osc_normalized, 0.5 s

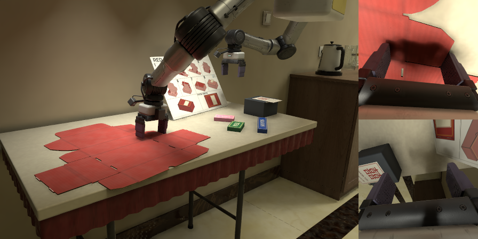R 365 -150 183, 0 0 -100, 97 -26 0, 94. L 397 420 17, 5 7 -100, -13 -99 -8, 94. Base. Camera -270 1158 338, 57 -78 -27, -80 -59 1

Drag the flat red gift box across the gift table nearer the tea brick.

[0.000, 0.000, 0.000, 0.000, 0.000, 0.000, -1.00, -0.066, 0.017, 0.000, 0.003, 0.037, -0.059, -0.99, 0.000, 0.000, 0.000]
